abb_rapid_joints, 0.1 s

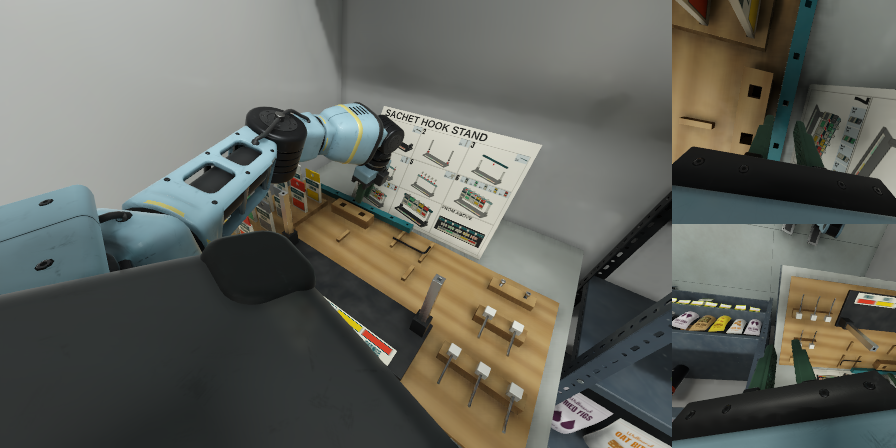R joints 126 30 -82 113 -79 93 -126, 414 -75 1143, 15 9 -98, -52 85 0, 22. L joints 110 42 -111 46 91 -79 -74, 601 525 926, -4 23 -97, 98 20 1, 29. Torso joints 464. Base. Head 51 41. Camera 129 66 1390, 47 58 -66, 78 -63 0
T_ROB_R: MoveAbsJ [125.6,30.0,-82.4,113.4,-78.6,92.8,-126.5], vmax, fine, tool0;
T_ROB_R: g_MoveTo 22.3;
T_ROB_L: MoveAbsJ [109.7,42.3,-110.7,45.6,91.1,-78.9,-74.3], vmax, fine, tool0;
T_ROB_L: g_MoveTo 28.5;
Set_torso [464.3];
Set_base [0.0,0.0,0.0];
Set_head [51.3,41.5];

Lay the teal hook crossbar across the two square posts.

T_ROB_L: MoveAbsJ [108.5,41.9,-110.4,44.3,91.1,-78.0,-74.9], vmax, fine, tool0;
Set_base [-0.2,0.0,0.0];
Set_head [51.2,41.5];
